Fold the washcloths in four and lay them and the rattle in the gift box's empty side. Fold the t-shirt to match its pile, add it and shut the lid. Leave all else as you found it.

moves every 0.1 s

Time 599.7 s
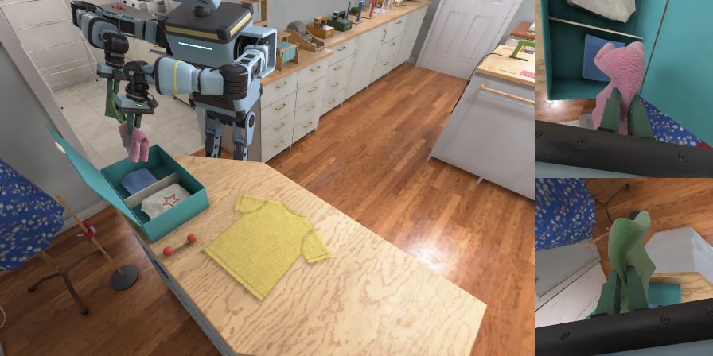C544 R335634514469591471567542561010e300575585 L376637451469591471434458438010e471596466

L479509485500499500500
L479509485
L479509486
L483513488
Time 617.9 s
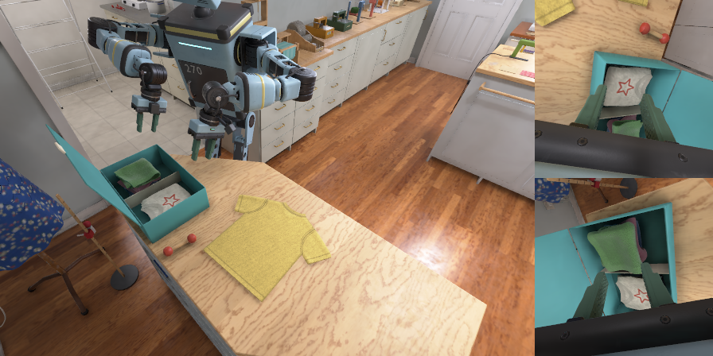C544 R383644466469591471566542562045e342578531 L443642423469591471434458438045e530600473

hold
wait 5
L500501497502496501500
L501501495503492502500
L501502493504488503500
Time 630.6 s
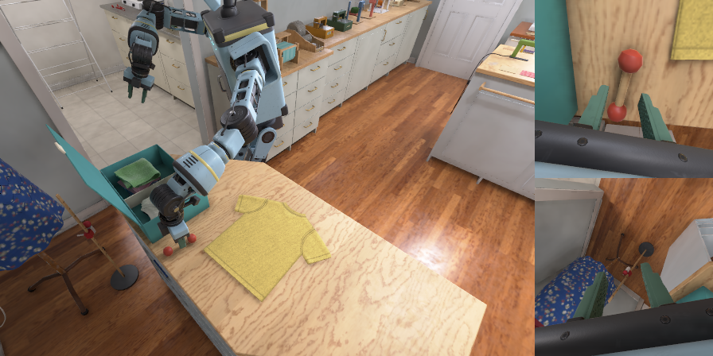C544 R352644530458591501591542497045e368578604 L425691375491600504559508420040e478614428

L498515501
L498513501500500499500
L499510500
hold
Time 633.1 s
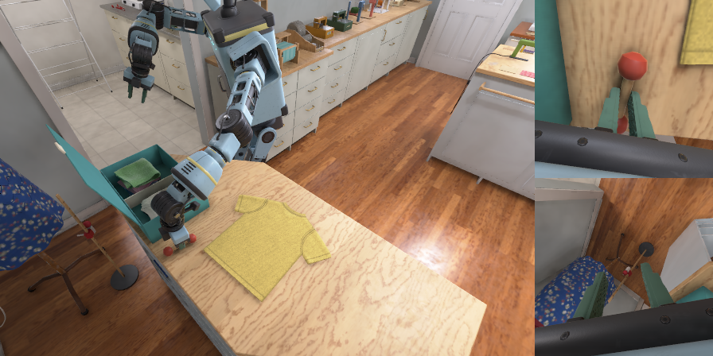C544 R352644530458591501591542497045e368578604 L424698375492600505559508420013e474617429

L500500500500500500497
hold
L500500500500500500497
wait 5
L501492500e504492498
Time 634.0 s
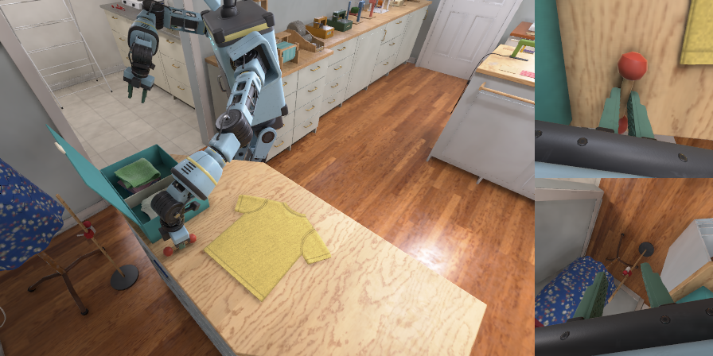C544 R352644530458591501591542497045e368578604 L424698375492600505559508420011e474617429

L502482501e510486497
L504471501
L505465502500500501500
L505462502
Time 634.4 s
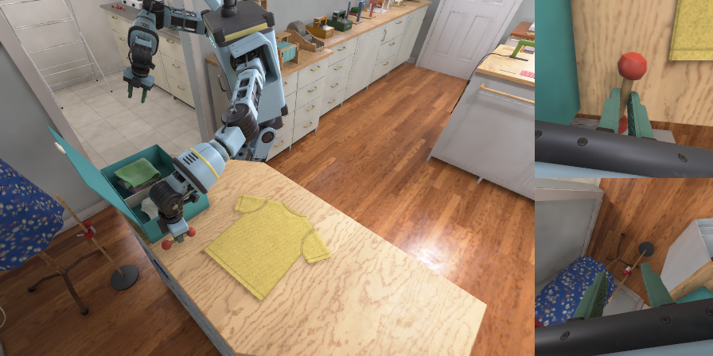C544 R352644530458591501591542497045e369578604 L425686375492600504559508420011e481610427

L504461502
L504461502
L503463503
L499470510499504500500
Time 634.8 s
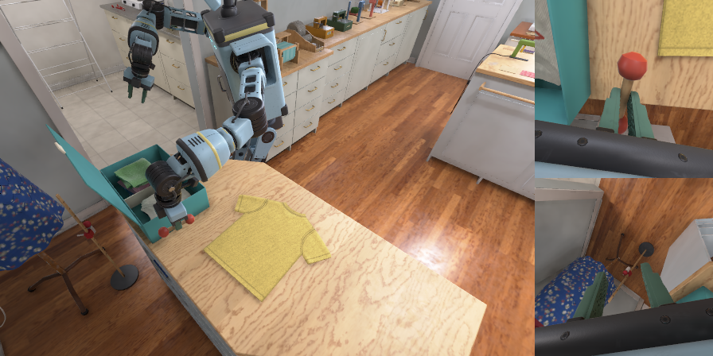C544 R352644530458591501591542497045e369578604 L427669376491600504559508420011e488605427

L494478518499509500500
L490486526499514499500
L487491531499517498500
L485493533499517497500
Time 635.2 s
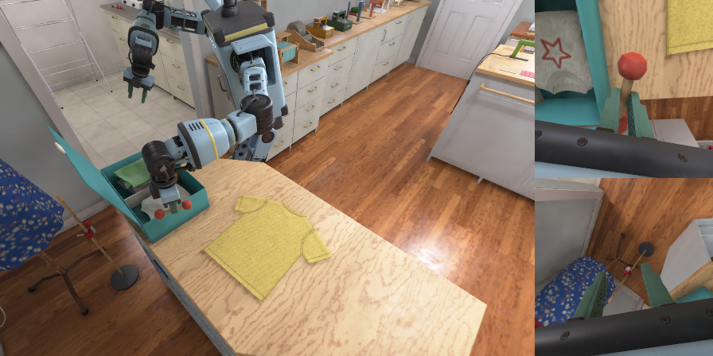C544 R352644530458591501591542497045e369578604 L424662387493600503542506409011e493603427

L485493534499517497500
L485493534499518498500
L485493533499518498500
L485494533499518498500
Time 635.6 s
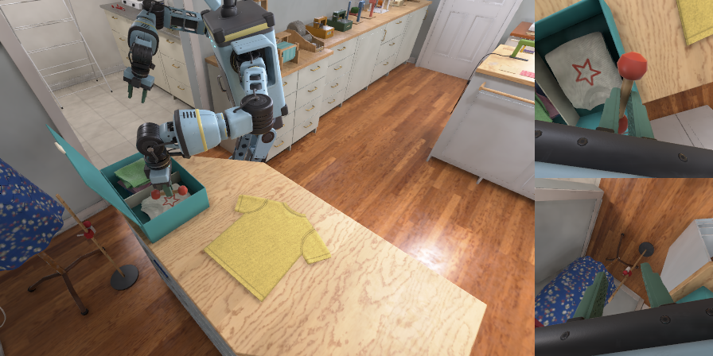C544 R352644530458591501591542497045e369578604 L418659402498600502516502401011e492602427

L485494534499518498500e493496499
L484496534500517499500
L482498534501516499500
L482501535503515498500
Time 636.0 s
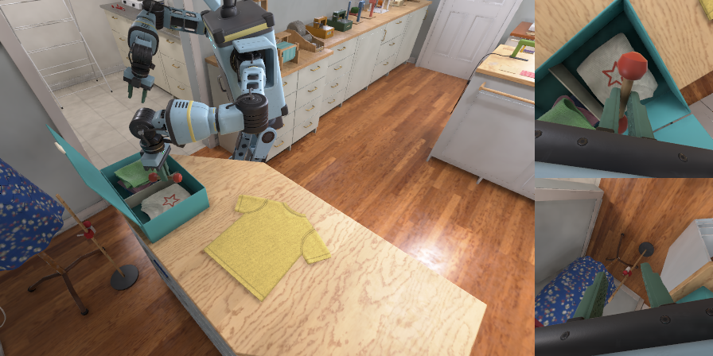C544 R352644530458591501591542497045e368578604 L412657416500600501493501400011e488602427

L481502535503515499500
L481502535503516499500
L481502534503515499500
L481502535503515499500
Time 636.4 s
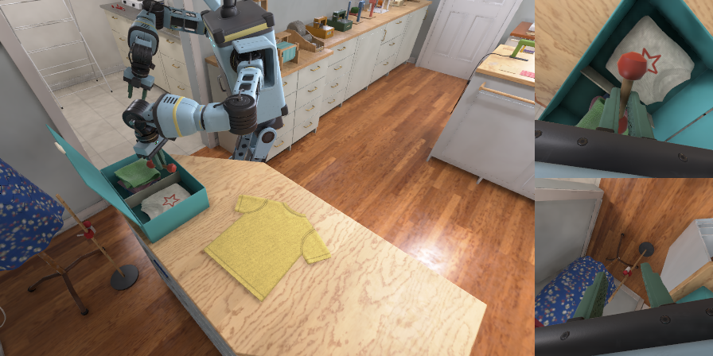C544 R352644530458591501591542497045e368578604 L403658433503600504467505406011e479603427

L482502535503515499500
L482501535503515499500e475499503
L481501535503516499500e473498504
L481501534503515499500
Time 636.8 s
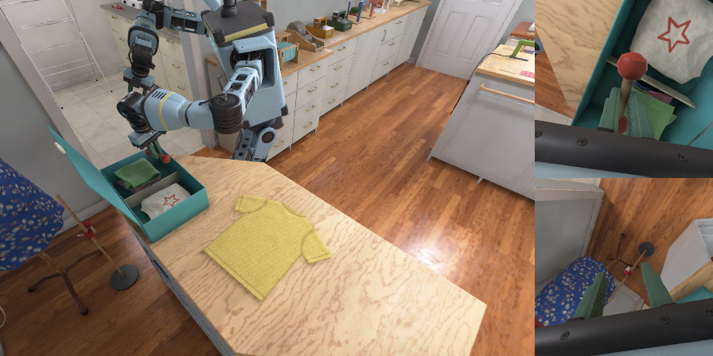C544 R352644530458591501591542497045e368578604 L395658449506600507445510417011e468603428

L482503534503515499500
L483505531503514499500
L486509526503512499500
L492514515503507498500
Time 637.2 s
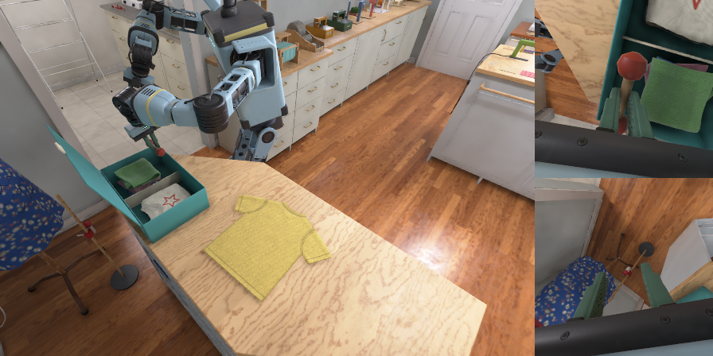C544 R352644530458591501591542497045e368578604 L389661463510599510429514431011e456605432

L498517505503502498500
L500512500
hold
hold
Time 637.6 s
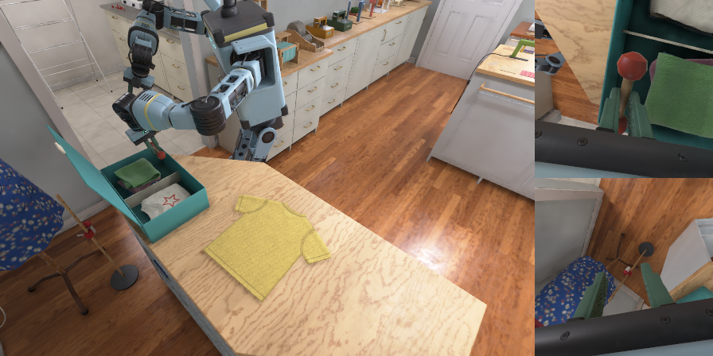C544 R352644530458591501591542497045e368578604 L388666464512598512428517432011e455607432

hold
L501504500
L500509500
L500513501500500499500
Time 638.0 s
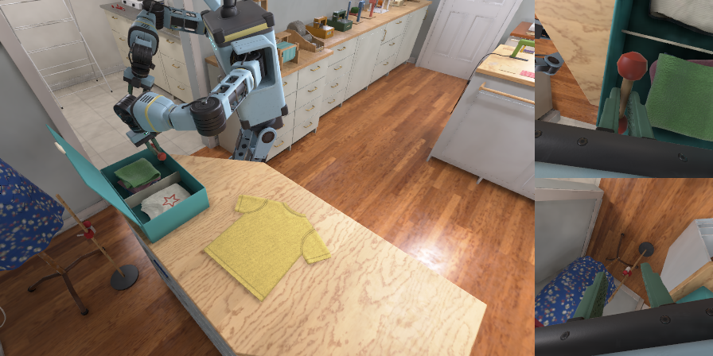C544 R352644530458591501591542497045e368578604 L388668464513598512428518432011e455608432

L500516502
L500518502
L500519502501499499500e497504502
L500518501
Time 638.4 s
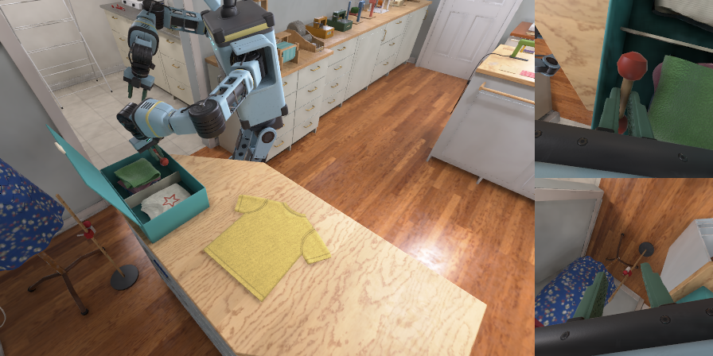C544 R352644530458591501591542497045e368578604 L388676465514598513429519432011e453611433

L500518501501500500500
L500519501501500499500
L500519500501500499500
L500519500
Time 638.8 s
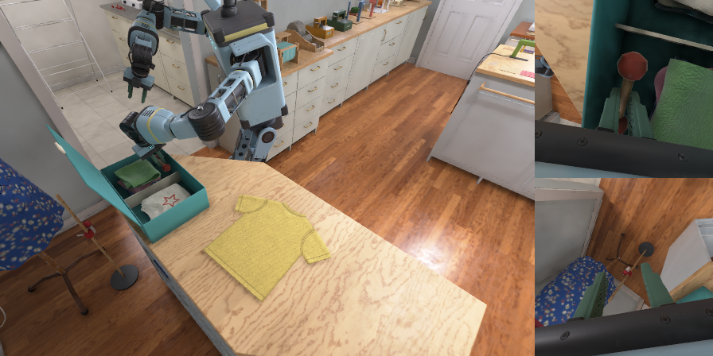C544 R352644530458591501591542497045e369578604 L388685465515598515430521432011e452614434

L501518500501500499500
L501514501
L500510500
L500505500
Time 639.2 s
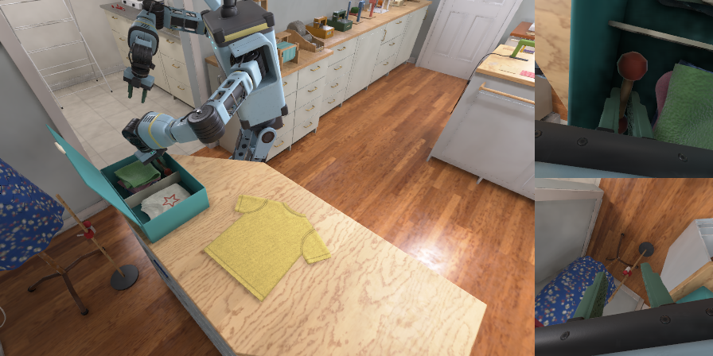C544 R352644530458591501591542497045e369578604 L388690466516597515430522432011e451617435

hold
hold
hold
L500502500
L500503500
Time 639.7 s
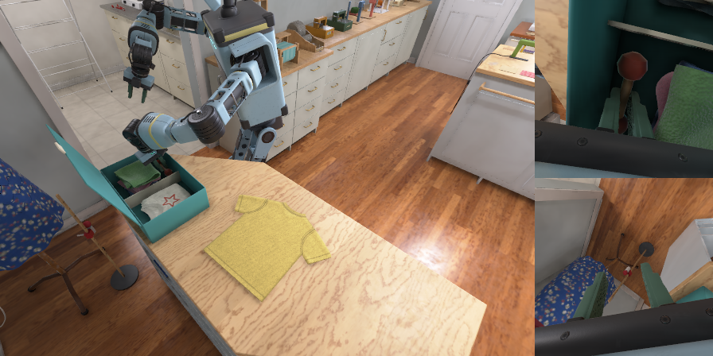C544 R352644530458591501591542497045e369578604 L388691466516598515430522432011e451617435

L500505500
L500506499
L500506500
L500506500
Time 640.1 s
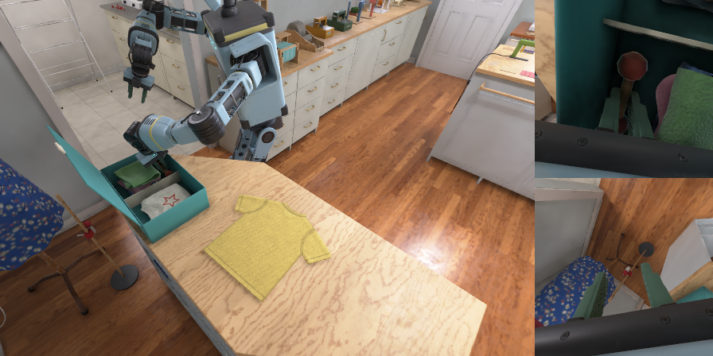C544 R352644530458591501591542497045e369578604 L388694466516598515430522432011e451618436

L500505500
L500504500
hold
hold
hold
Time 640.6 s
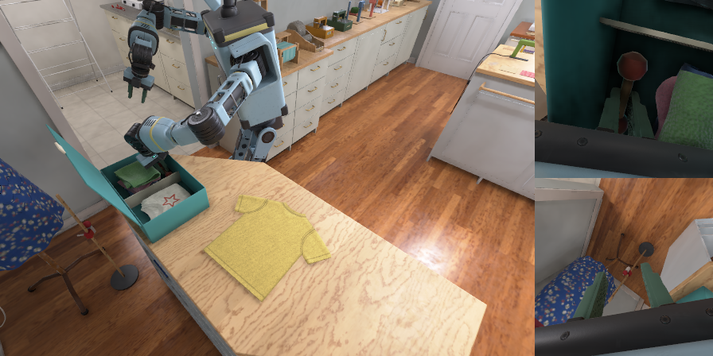C544 R352644530458591501591542497045e369578604 L388695465516598515430522432011e451619436

L500500500501500499500
L500501500
L500503500501500499500
L500503500501500499500
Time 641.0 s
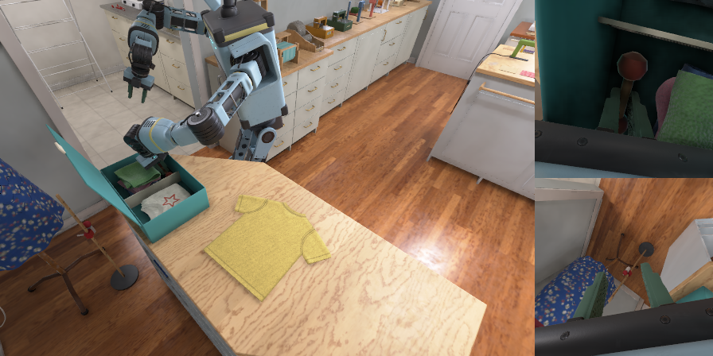C544 R352644530458591501591542497045e369578604 L388696466517597517430524433011e450620436

L500502500501500499500
L499501499501500499500
L500501499
hold
hold
